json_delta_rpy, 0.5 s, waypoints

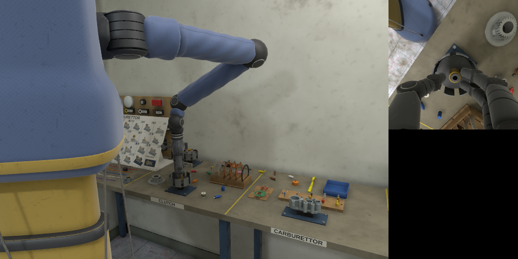R 501 -386 101, 1 -1 -100, 100 0 1, 31, tips 0 -27 177, 15 26 178, -15 26 178. Base. Camera -862 -371 632, 97 -7 -22, -8 -100 -4

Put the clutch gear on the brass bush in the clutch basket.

{"arm": {"position": {"x": 0.7, "y": 0.1, "z": 19.7}, "grip": 0.21, "thumb": {"thumb_x": 0.0, "thumb_y": 0.1, "thumb_z": 0.4}, "index": {"index_x": 0.0, "index_y": 0.4, "index_z": 0.1}, "middle": {"middle_x": 0.0, "middle_y": -0.4, "middle_z": -0.1}}}
